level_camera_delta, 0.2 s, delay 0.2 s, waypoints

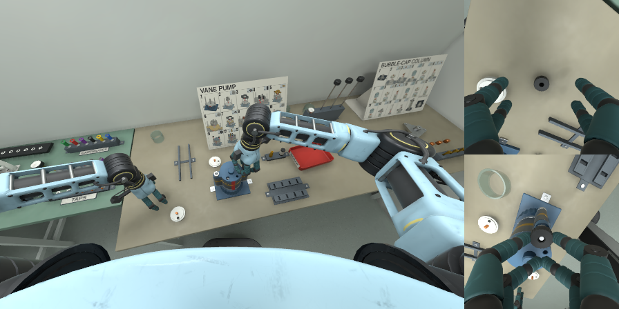R 38 501 265, -11 99 -8, 58 0 -82, 24, tips 19 -20 131, 19 20 131, -19 6 127, -19 -6 127. L -306 599 197, 0 100 0, -66 0 75, 89, tips 18 53 131, 19 -52 131, -19 -52 131, -19 52 132. Base. Head 0 57. Camera 1448, 0 84 54, 100 0 0

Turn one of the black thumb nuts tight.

R500500518500632500486t500514495i500479492m500493496r500507496 L501500500500499501500t500500500i500500500m500500500r500500500 B500501500 E500500
